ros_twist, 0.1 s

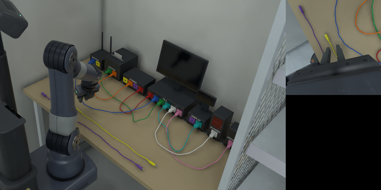R 336 199 887, 9 40 -91, 98 -22 0, 21. Base. Camera -528 -834 1969, 62 48 -61, 66 -75 8

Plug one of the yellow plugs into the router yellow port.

twist: {linear: {x: -0.035, y: 0.085, z: -0.070}, angular: {x: 0.02, y: 0.00, z: 0.24}}
gripper: {position: 0.021}
cmd_vel: {linear: {x: 0.000, y: 0.000}, angular: {z: 0.00}}
